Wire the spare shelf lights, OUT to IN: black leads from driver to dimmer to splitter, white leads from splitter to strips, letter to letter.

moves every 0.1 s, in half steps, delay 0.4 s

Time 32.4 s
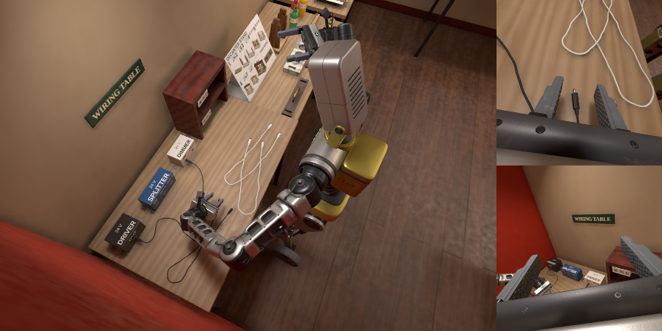C561 R530657453403507478478498597110e595708510 L468793368542559569585500448044e494721293

L500500500500500500481
L500504500500492500500
L500510500500484500500
L500514500502478501500
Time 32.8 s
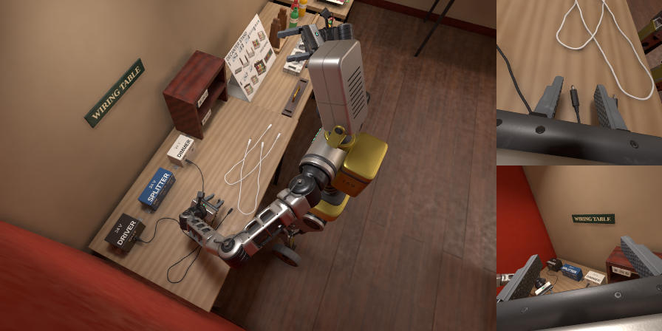C561 R530657453403507478478498597110e595708510 L469795367545560566583499444044e493722295

L501516503502472501500
L499518502500470500500
L500516500500472500500
L498514499500478500500
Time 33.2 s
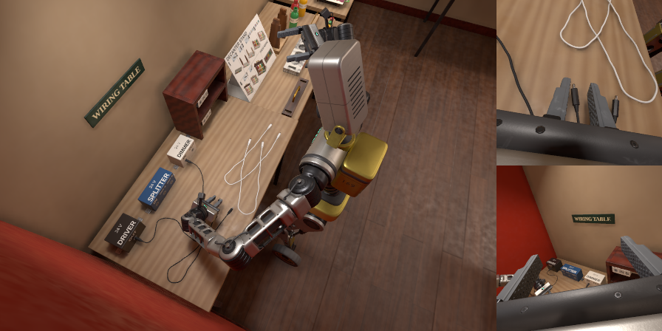C561 R530657453403507478478498597110e595708510 L469796367540560569587499450025e494722294

L500512500500484500500
L500518500
L500524500
L500520500
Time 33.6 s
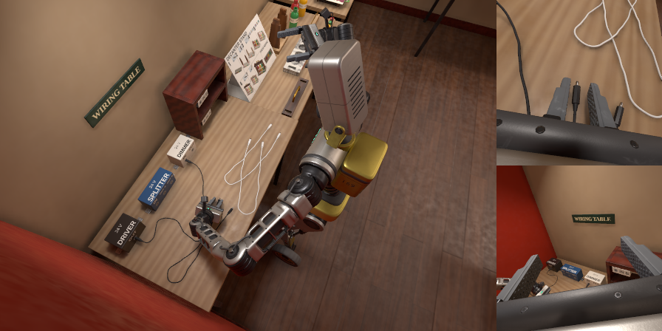C561 R530657453403507478478498597110e595708510 L469800367525560576595500469025e497721290

L500512500
hold
hold
L500504500500500500475
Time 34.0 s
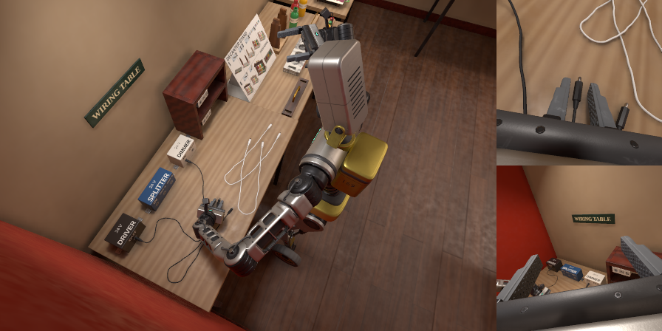C561 R530657453403507478478498597110e595708510 L469804367521560577597500474025e498722289

hold
hold
hold
hold
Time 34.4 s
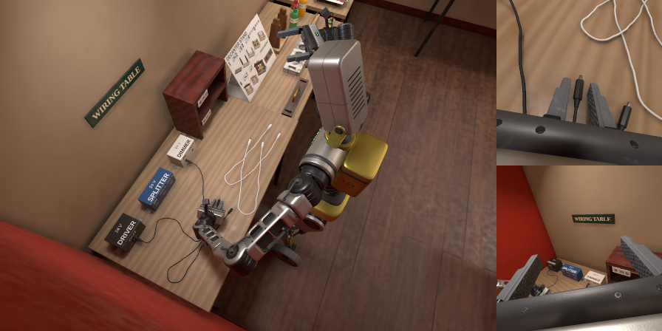C561 R530657453403507478478498597110e595708510 L469804367521560577597500474025e497723290

hold
L498484506501494503500
L497464512502488505500
L492450525503478508500
L487450538505470509500
L484458550507466509500
